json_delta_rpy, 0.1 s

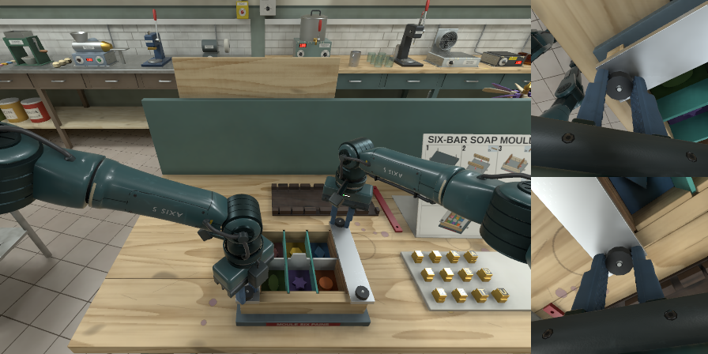R 605 -200 95, 0 0 -100, 36 93 0, 26. L 407 37 94, 0 0 -100, 73 -69 0, 24. Base. Head 0 36. Camera 117 0 594, 81 0 -59, 0 -100 0

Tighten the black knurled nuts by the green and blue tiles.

{"right": {"position": {"x": 0.0, "y": 0.4, "z": 0.0}, "rotation": {"roll": 0.0, "pitch": 0.0, "yaw": -11.4}, "grip": 0.00}, "left": {"rotation": {"roll": 0.0, "pitch": 0.0, "yaw": -11.7}, "grip": 0.00}}
